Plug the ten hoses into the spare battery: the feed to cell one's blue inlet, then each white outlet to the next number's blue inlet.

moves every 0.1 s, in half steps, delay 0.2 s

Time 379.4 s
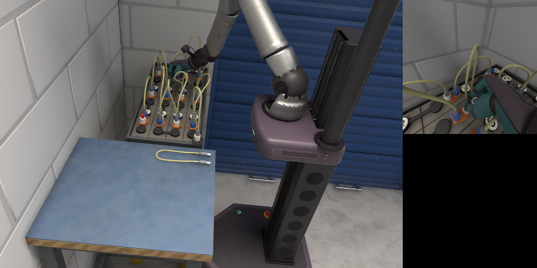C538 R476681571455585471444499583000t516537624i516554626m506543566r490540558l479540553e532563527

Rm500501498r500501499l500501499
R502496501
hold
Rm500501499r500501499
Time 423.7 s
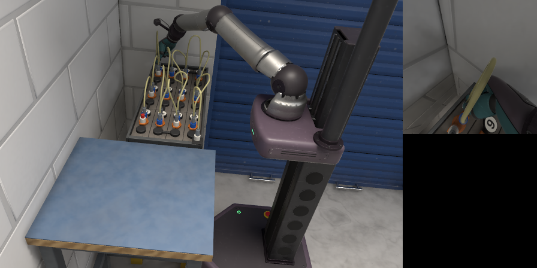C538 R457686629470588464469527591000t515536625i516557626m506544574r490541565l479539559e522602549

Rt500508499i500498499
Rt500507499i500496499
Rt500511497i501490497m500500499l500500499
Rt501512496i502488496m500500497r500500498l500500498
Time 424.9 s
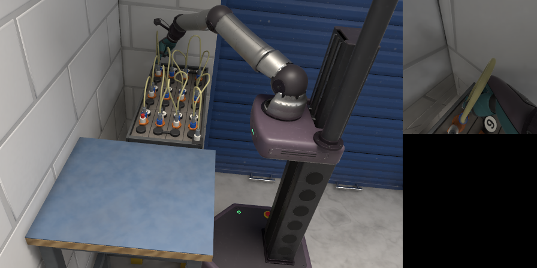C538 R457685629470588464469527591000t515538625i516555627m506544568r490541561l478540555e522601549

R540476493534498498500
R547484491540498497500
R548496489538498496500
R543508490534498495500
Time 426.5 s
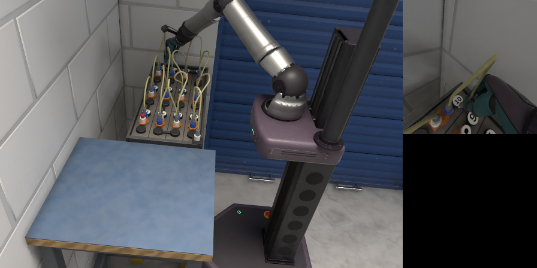C538 R468682629472596492467499595000t516538625i517555627m506544568r490541561l478540555e526584543

hold
R501498498500500500500
hold
hold
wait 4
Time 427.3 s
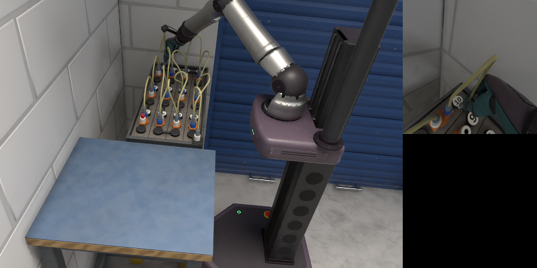C538 R468682630472596492467499595000t516538625i517555627m506544568r490541561l478540555e526583543

hold
Rr500501499
Rt500506497i501492497m500500501r499500500l500500501
Rt500498499i500502499m500500504r500500502l500500502
Rt500491499i499509499m500500506r500498504
Rt500490500i499511499m500500505l500500502
Rr500500502l500500502
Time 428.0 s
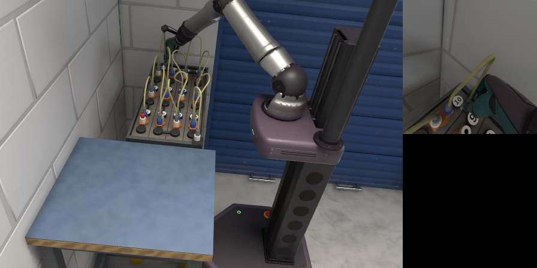C538 R468682630472596491467499595000t515538625i516555626m506544569r490541561l478540555e526584543

Ri499504500r500500502
Rt500499500
Rr500500501l500500501
Rl501499501
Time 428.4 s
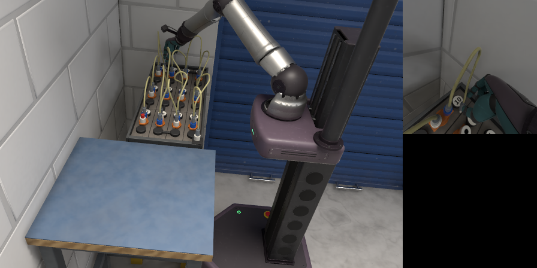C538 R468682630472596492467499595011t515528624i516565625m506544574r490540564l478540558e526584543

Rl501499501
R502512494
R500530490497500500500
R500538490
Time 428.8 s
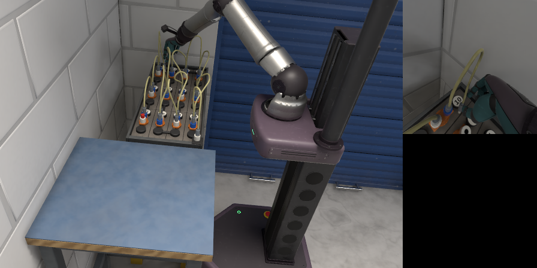C538 R468682630472596492467499595012t515528624i515566625m506544574r490540566l479540559e526584543

R500536493
R501526496
R501520496
R502514497
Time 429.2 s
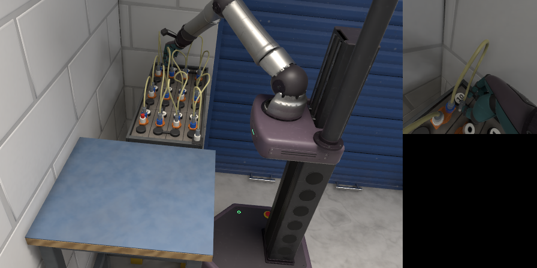C538 R468687629472596490467500595012t515528624i515566625m506544574r490540566l479539559e526586544

hold
hold
hold
R501498498
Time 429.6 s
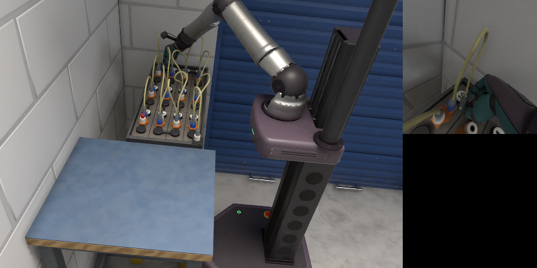C538 R468689628472596490467500595012t515528624i515566625m506544574r490540566l479539559e526587546

hold
hold
hold
hold
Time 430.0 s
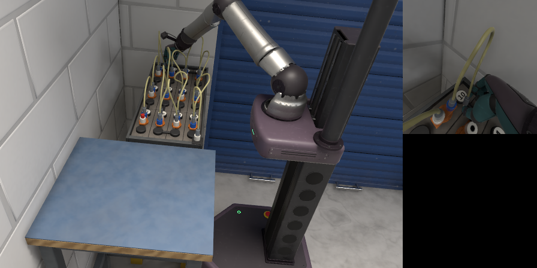C538 R468690628472596490467500595012t515528624i515566625m506544574r490540566l479539559e526587546

R508490499501498498500t500501500i500499500
R516484502
R530478507
R538478509500500500500
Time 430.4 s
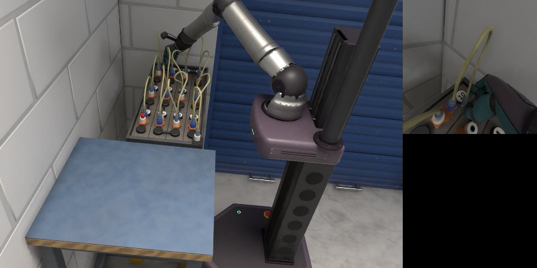C538 R468690628472596490467500594012t515528624i515566625m506544574r490540566l479539559e526587546

R537482511
R533486510
hold
R513496502
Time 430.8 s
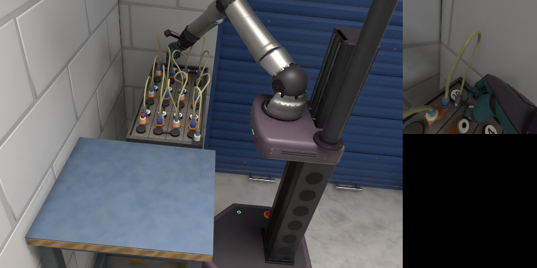C538 R472687630473596491467500594011t515529624i515565625m506544574r490540566l479539559e529584546

hold
hold
hold
R498498499497500500500
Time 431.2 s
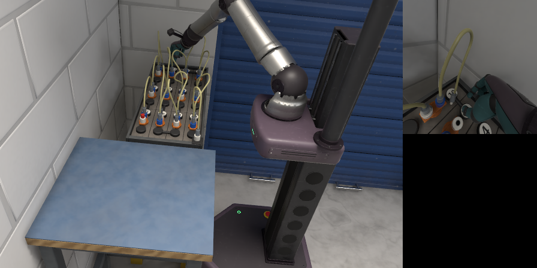C538 R475686631473596490467500594011t515529624i515565625m506544574r490540566l479539559e531584547

R497498498496498499500
R494498498493498500500
R494498498490498497500
R493500500487498498500
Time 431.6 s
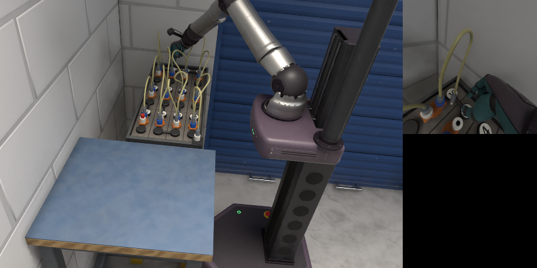C538 R474686631473596489467501594011t515529624i515565625m506544574r490540566l479539559e531584547

R488500499485496496500
R486502499482498494500
R482504497479498492500
R480508497477502487500
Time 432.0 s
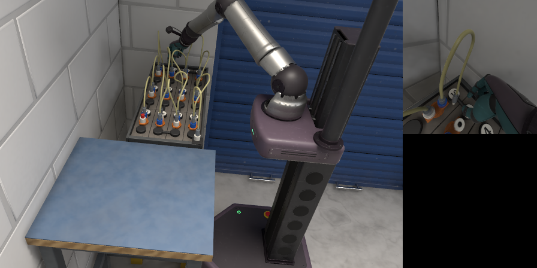C538 R473686631474595483466507594011t515529624i515565625m506544574r490540566l479539559e528587547

R477508497478504486500
R478508496480504483500
R479508494483506482500
R482506494486506485500
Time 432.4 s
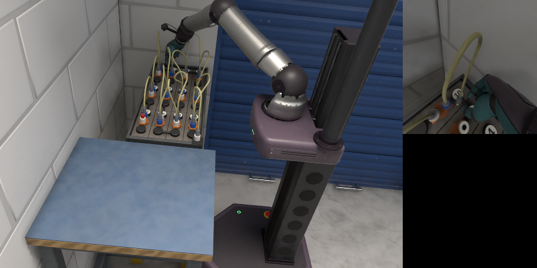C538 R470688630480594471467521592011t515529624i515565625m506544574r490540566l479539559e524594547

R482506491490506487500
R482504491493506490500
R484504491
R490504493
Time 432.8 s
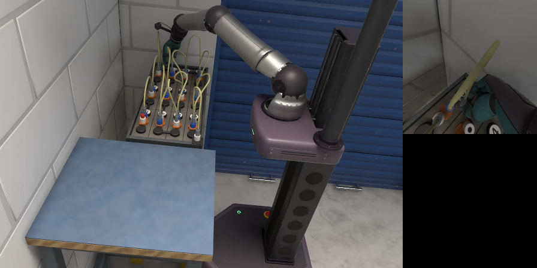C538 R467689629486593465471530591011t515529624i515565625m506544574r490540566l479539559e520601548

R494500495500502497500
hold
R500498497
hold
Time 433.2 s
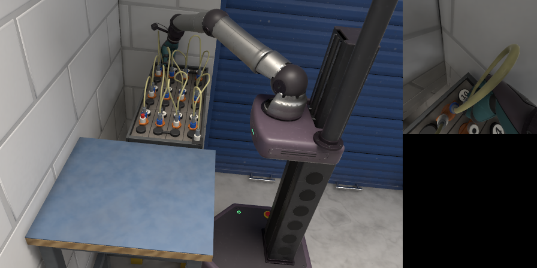C538 R465690628489593464474532591011t515529624i515565625m506544574r490540566l479539559e519604547

hold
R502496497501504498500t499505500i500495500
R502496497502506497500
Rt500505500i501495500
Rt500505500i500495500
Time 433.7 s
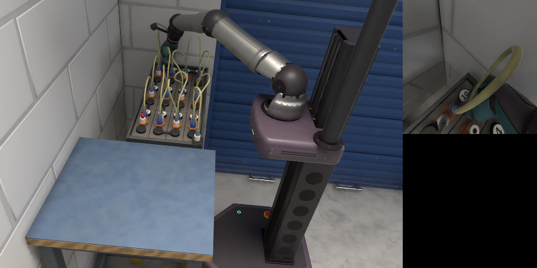C538 R465690628489593464475532591009t515530624i515564625m506544574r490540566l479539559e518605547

R503496500t500502499i500497499
Rt501508497i501492497m500500499r500501499l500500499
Rt501514495i502487495m500500497r500500497l500500497
Rt502516495i503486495
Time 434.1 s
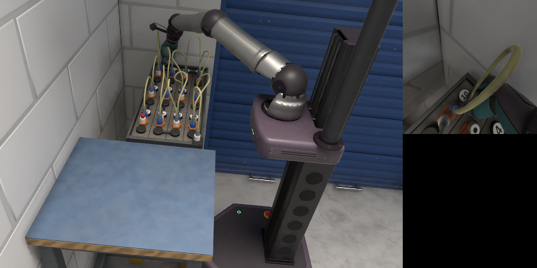C538 R465689628490593465477532592004t515533625i515560626m506544574r490540566l479539559e517605546

Ri503486495m500500497r500500497l501500497
Rm500500497r500500497l501501498
Rm500500497r500500497l501501498
Ri501485494m500500497r500500497l500500498
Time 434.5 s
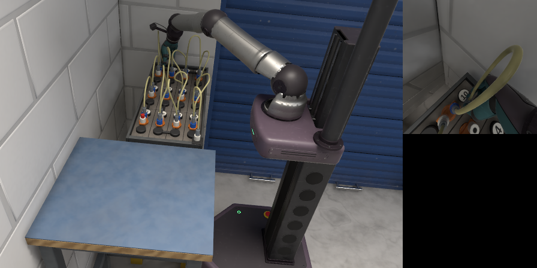C538 R465689628490593465477532592002t515535624i517559625m507544571r490540563l479539556e517605546

Rt502516494i501483493m500500497r500500497l500500498
R502492497t502518494i502482493m500500497l500500498
R504484495502500501500m500500497r499501498l500501498
R505476494503498502500m500500497
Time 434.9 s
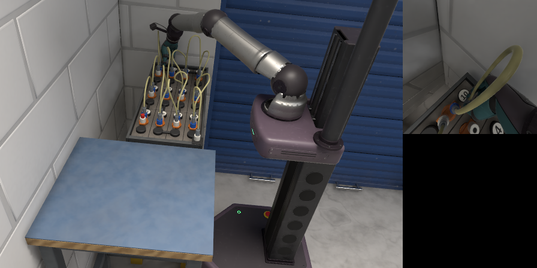C538 R465689628490593465477532592002t515535624i516559625m507544567r491540559l479540554e517605546

R506470492505496504500
R507466490505494504500m500501498r500501499l500501499
R510464487506490505500
R515458484508486506500
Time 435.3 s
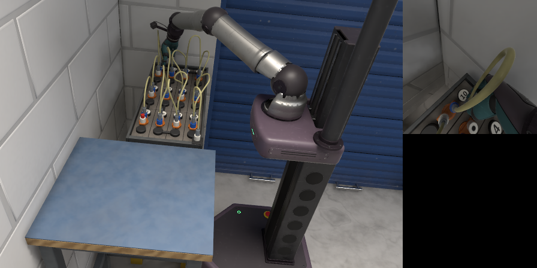C538 R465687628489593466477531592002t515535624i516559625m507544564r490540557l479541552e518602545

R518456479510484510500t503518493r500502499
R524458475513480512500
R529464472516480515500
R532474471518480516500
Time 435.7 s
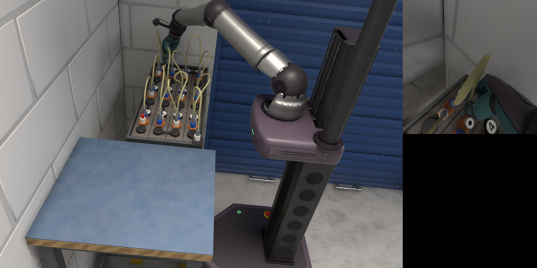C538 R467682627489594468471527592002t515535624i516559625m507545563r490541556l478542551e519593543

R533482470518482516500e549430492
R532490474516486515500e551442499
R530496477518490513500e551454506
R530502483516492512500e553464513
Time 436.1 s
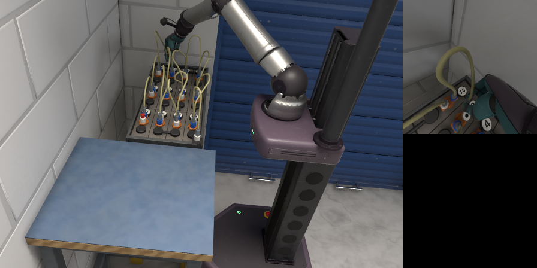C538 R471677623483596476459516590002t515535624i516559625m507545563r490543556l478542551e525581541

R528504486514494511500e554470515
R524506488511498508500e547478518
R522506491508500506500t501517494e540486517
R516504495505502506500
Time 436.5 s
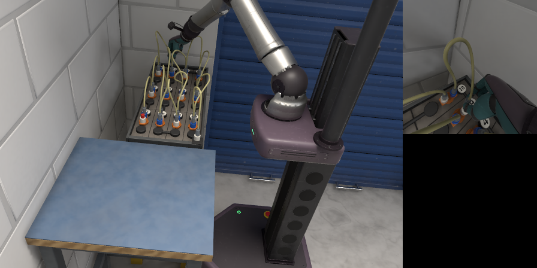C538 R475677620478596483454505588002t516535624i516559625m507545563r490543556l478542551e533575542

R511504498
hold
R504500498500500503500
hold
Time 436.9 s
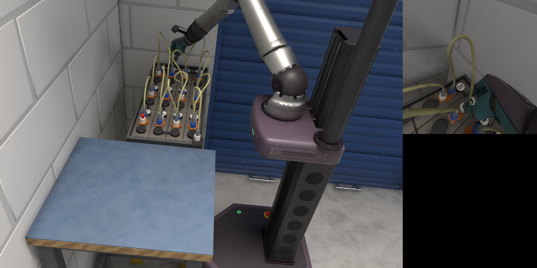C538 R477678620475596486454501589002t516535624i516559625m507545563r490543556l478542551e539573544

R502498497
hold
hold
R501500498503500502500
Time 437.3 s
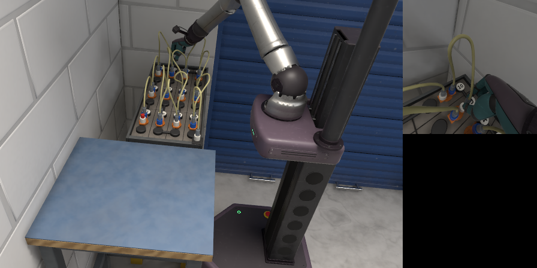C538 R477679620474596486454500589002t515535624i516559625m507545563r490543556l478542551e540573545

R502504497506500505500
R504506495511500506500
R502506494512498507500
R502506494512498507500
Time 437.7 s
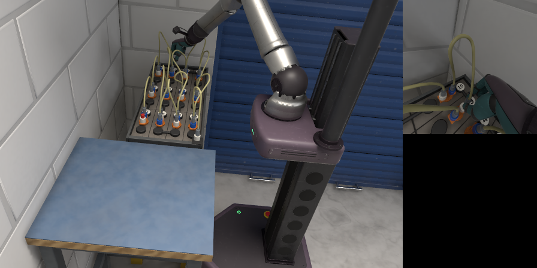C538 R477679620473596488454498589002t515535624i516559625m507545563r490543556l478542551e541573546

R502504494511498506500
hold
R501498496505500504500
Rt500516494
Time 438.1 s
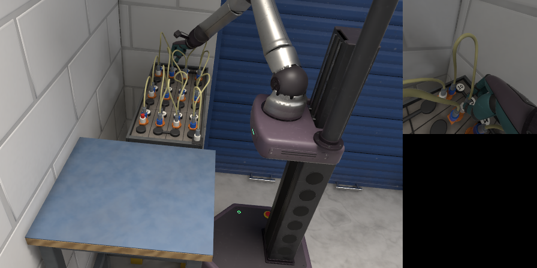C538 R477680619471595493453492588002t515535624i516559625m507545563r490543556l478542551e550574551

hold
R501496498500500500500
hold
hold
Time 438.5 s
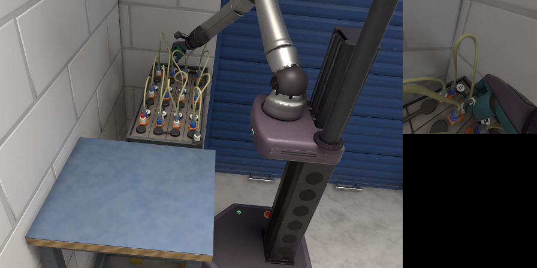C538 R477680619470595495453490588002t515535624i516559625m507545563r490543556l478542551e553574553

hold
hold
R503500500
R502504501
R502506501
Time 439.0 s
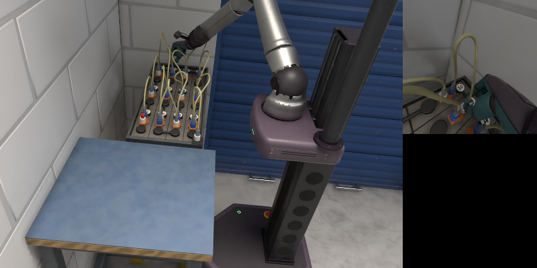C538 R477680619470595495453491588002t515535624i516559625m507545563r490543556l478542551e552574552

R501508498
R501506498
hold
hold
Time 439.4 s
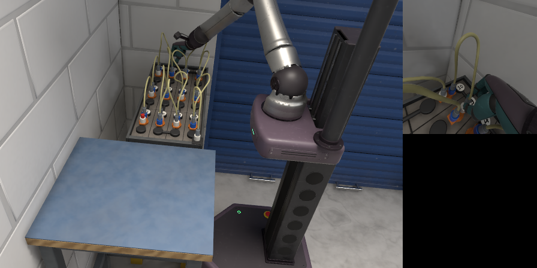C538 R477681619470595495453490588002t515535624i516559625m507545563r490543556l478542551e552575553

R501504498
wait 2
R501500498
R501494498
R501490498
R501488498
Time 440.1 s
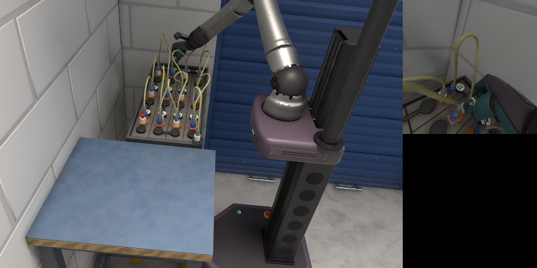C538 R477681619470595495453490588002t515535624i516559625m507545563r490543556l478542551e553575553

hold
hold
hold
hold
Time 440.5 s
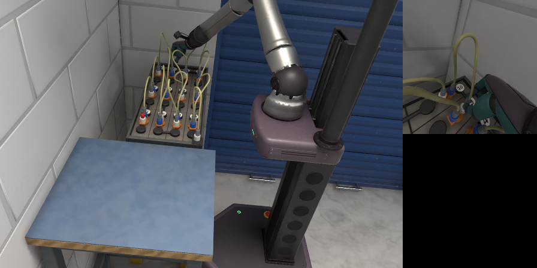C538 R477680619470595495453491588002t515535624i516559625m507545563r490543556l478542551e552574552

hold
hold
hold
R502494497
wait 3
Rt502516495
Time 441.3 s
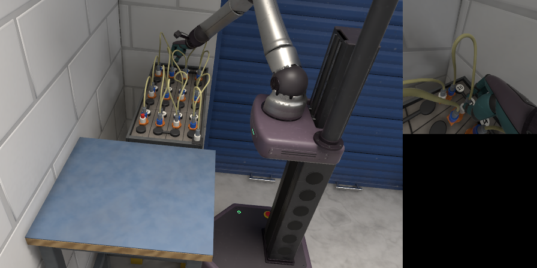C538 R477680619470595495453490588002t515535624i516559625m507545563r490543556l478542551e552574552

hold
hold
R502502497
R502506494
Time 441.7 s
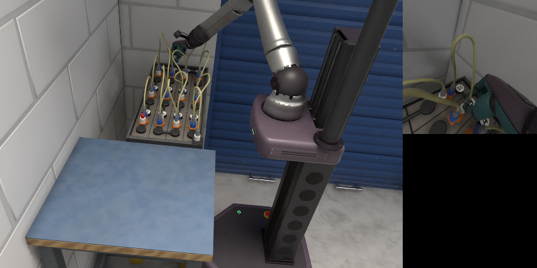C538 R477680619470595495453491588002t515535624i516559625m507545562r490543556l478542551e552574552

R502508494
R501508496
R501508498
hold
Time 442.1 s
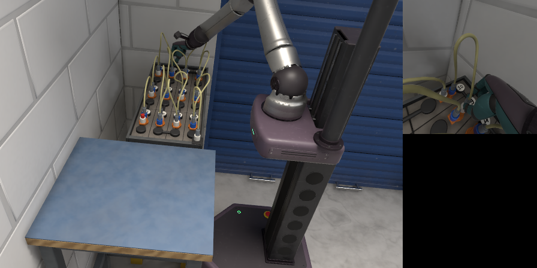C538 R477681619470595495453491588002t515535624i516559625m507545562r490543556l478542551e552574552

R503502500
hold
hold
hold
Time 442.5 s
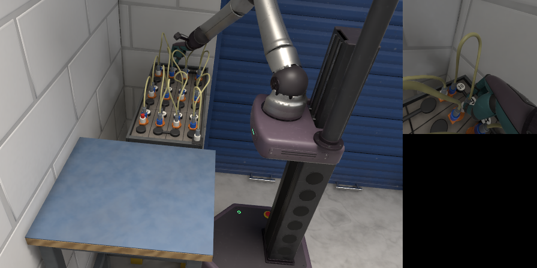C538 R477682619470595495453491588002t515535624i516559625m507545562r490543556l478542551e553575553

hold
R503502500
R502506501
R502510501
R503514500
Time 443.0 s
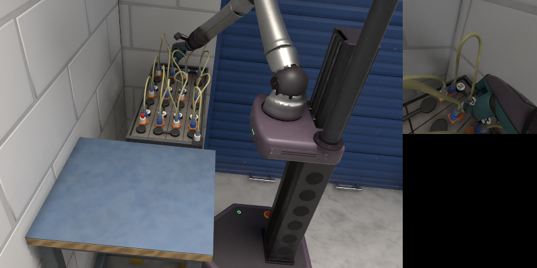C538 R478682619470595495453491588002t516535624i516559625m507545562r490543556l478542551e553575553

R503516500
R503518500
R501516498
R501518498t499516494
